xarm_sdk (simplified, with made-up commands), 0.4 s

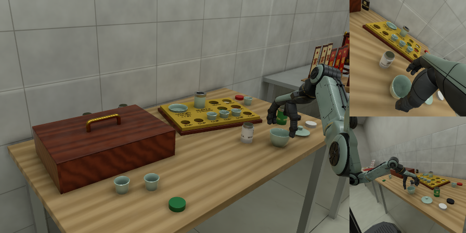R 370 -250 78, 2 -1 -100, 92 -39 2, 95, tips 19 -1 148, 31 113 150, 8 113 150, -14 48 80. Base. Camera -96 771 555, 66 -64 -40, -69 -72 3
arm.set_servo_cartesian([370.0, -249.8, 77.8, 179.0, 0.1, 67.2])
arm.set_gripper_position(702)
arm.move_thumb(19.4, -0.9, 148.4)
arm.move_index(30.6, 113.1, 149.6)
arm.move_middle(7.9, 113.4, 150.0)
arm.move_ring(-13.7, 48.0, 79.6)
base.move(0.0, 0.0, 0.0)

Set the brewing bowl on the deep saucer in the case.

arm.set_servo_cartesian([371.0, -249.3, 54.5, 179.0, 0.2, 67.1])
arm.set_gripper_position(590)
arm.move_thumb(19.5, 7.7, 148.4)
arm.move_index(30.5, 103.0, 149.6)
arm.move_middle(7.8, 106.4, 150.0)
arm.move_ring(-13.7, 48.6, 79.1)
base.move(0.1, 0.0, 0.0)
